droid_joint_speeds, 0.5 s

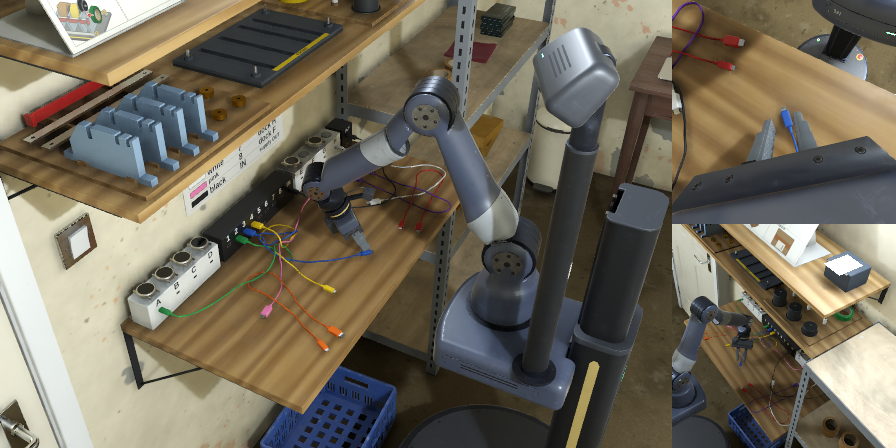R joints -9 37 91 -17 76 152, 424 -5 963, -33 -33 -88, -70 72 -1, 29. Torso joints 528. Base. Camera -216 1256 2085, 39 -69 -60, -88 -48 -1

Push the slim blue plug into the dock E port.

[-0.01, 0.06, 0.05, -0.03, -0.11, -0.02, 0.74, 0.000, 0.000, 0.000, 0.000]
